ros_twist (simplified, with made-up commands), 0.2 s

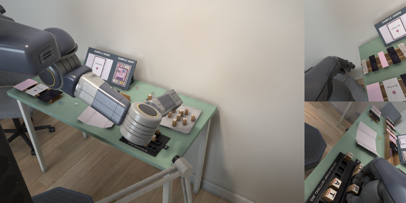R 311 -396 33, 0 0 -100, 27 96 0, 12, tips 15 28 124, 15 66 126, 7 44 69, -10 41 61, -22 41 55. L 455 329 322, 0 0 -100, -100 0 0, 96, tips 15 12 123, 21 -106 124, 4 -106 125, -13 -107 122, -28 -104 102. Base. Camera -504 -684 801, 78 25 -57, 30 -95 0

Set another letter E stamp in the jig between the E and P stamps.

right_twist: {linear: {x: 0.004, y: -0.001, z: 0.020}, angular: {x: 0.00, y: 0.00, z: 0.00}}
right_gripper: {position: 0.012}
right_thumb: {thumb_x: 0.000, thumb_y: 0.000, thumb_z: 0.000}
right_index: {index_x: 0.000, index_y: 0.000, index_z: 0.000}
right_middle: {middle_x: 0.000, middle_y: 0.000, middle_z: 0.000}
right_ring: {ring_x: 0.000, ring_y: -0.001, ring_z: 0.006}
right_little: {little_x: 0.003, little_y: -0.005, little_z: 0.016}
left_twist: {linear: {x: 0.000, y: 0.000, z: 0.000}, angular: {x: 0.00, y: 0.00, z: 0.00}}
left_gripper: {position: 0.096}
left_thumb: {thumb_x: 0.000, thumb_y: 0.000, thumb_z: 0.000}
left_index: {index_x: 0.000, index_y: 0.000, index_z: 0.000}
left_middle: {middle_x: 0.000, middle_y: 0.000, middle_z: 0.000}
left_ring: {ring_x: 0.000, ring_y: 0.000, ring_z: 0.000}
left_little: {little_x: 0.000, little_y: 0.000, little_z: 0.000}
cmd_vel: {linear: {x: 0.000, y: 0.000}, angular: {z: 0.00}}
